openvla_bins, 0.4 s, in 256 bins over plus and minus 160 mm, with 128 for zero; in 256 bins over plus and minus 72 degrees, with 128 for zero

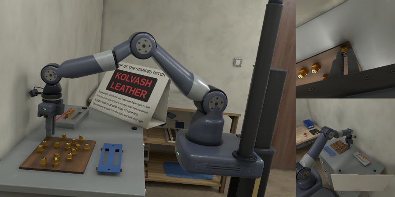R -367 126 996, -12 97 23, 10 -22 97, 11. Base. Camera 1379, 11 -97 -23

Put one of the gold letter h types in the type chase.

129 116 125 128 128 128 16 128 128 128
